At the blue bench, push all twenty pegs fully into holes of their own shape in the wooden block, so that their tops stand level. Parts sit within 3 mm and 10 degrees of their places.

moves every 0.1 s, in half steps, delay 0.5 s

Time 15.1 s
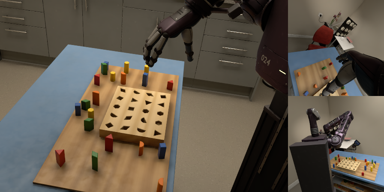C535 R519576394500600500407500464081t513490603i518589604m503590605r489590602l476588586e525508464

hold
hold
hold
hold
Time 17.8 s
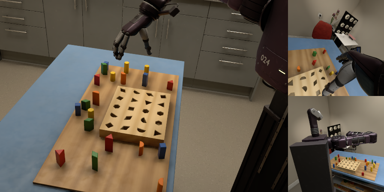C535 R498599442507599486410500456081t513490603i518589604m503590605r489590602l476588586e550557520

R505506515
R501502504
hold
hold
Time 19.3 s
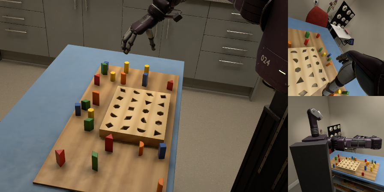C535 R502609471500600499408500462081t513490603i518589604m503590605r489590602l476588586e572561527

Ri497500500m502466461r502456458l506448476
Rm502486470r501479463l504467460
Rm501496486r500498480
Rm500499495r500500492l500501485
Rr501500496l500500496
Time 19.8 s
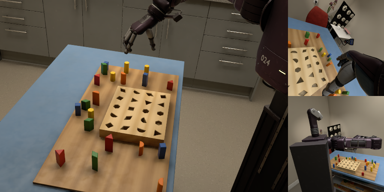C535 R502609471500600499408500462072t513490603i515589604m503560599r490566602l477576591e572561527

R501500504t500511501i500489501r501500497l500500498
R503500511502498499500
R508512525502488499500t500514501i500486501
R514534540500474500500t500512500i500487500
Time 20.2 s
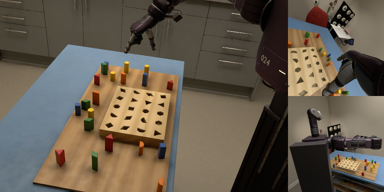C535 R502609471500600499408500462061t513489603i513589604m505537563r491534559l482533553e572561527

R519558555500460500500t500512500i500487500
R520572567500448500500t500501500i499500500e530500501
R519580571501440502500t501513499i501489499m500500499r500500499l501500499e515514500
R518584574501436502500t500502500i500496500m500500501r500499500l501500500e498524499
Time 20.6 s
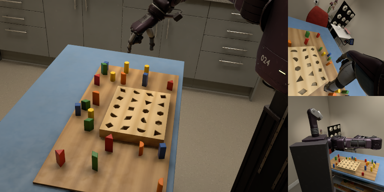C535 R503609473500600500408500460045t513500605i513578605m505536562r492534555l482533550e573561528

R519586571501436502500t500503500i500497500m500500501e478532496
R517578562500444500500t499500500r500500501e467528495
R514566546500456500500e465526494
R509550529502476501500e474516495
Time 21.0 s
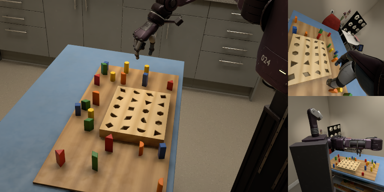C535 R507622486501600500425501434030t513510605i513568606m505536562r492534555l482533550e580560528

R505532515502490501500
R504514505
hold
R501500498
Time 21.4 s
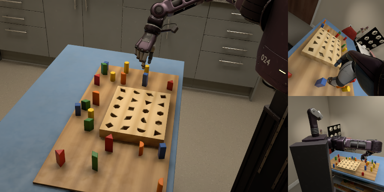C535 R511639500501600499458500409022t513515605i513563606m505536563r492533556l483533550e577565528

hold
R499506496t500505500i499495500
R495530497500502500500
R493544498t500505500i500494500
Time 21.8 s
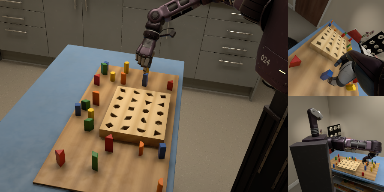C535 R511645504500600500465500406022t512515605i513563606m505536563r492534556l483533550e574568527

R495534497t500504500i500494500e469496495
R499516496t500504500i500494500e476488497
Rt500504500i500494500e485490498
R501500498t500504500i501493500
Rt500505500i501493500
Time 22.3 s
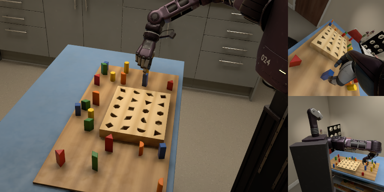C535 R511648503500600500464500407017t512519605i512560606m505536563r492534556l483533550e572568527

Rt500504499i501495498m500500499
Rt501508497i502491496m500500498r500500498l500500499
R501494498t501513496i502488495m500500497l500500498
R501478496500502500500r500500497
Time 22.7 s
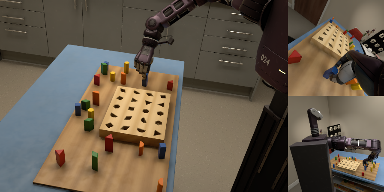C535 R511653503500600500464500407009t513523605i513553606m505536563r492534556l483533550e567567526

R498460488500504500500t501513496m500500497l500500498
R491448471500508500500r500500498l500500498
R481448451500512500500m500500497r500500498
R472460427500516500500r500500498l501500498
